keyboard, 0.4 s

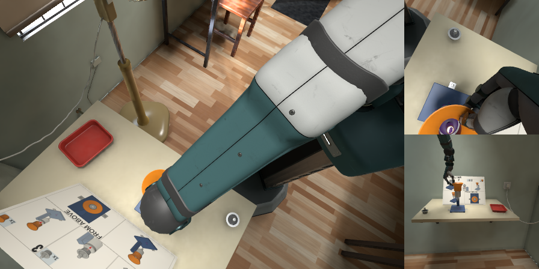R -28 570 60, -37 80 48, 48 60 -64, 0, tips 15 40 124, 21 55 126, 4 55 125. Base. Camera 787, 10 92 39, 99 -11 0

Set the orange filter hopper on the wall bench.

> d11 r1 w26 q47
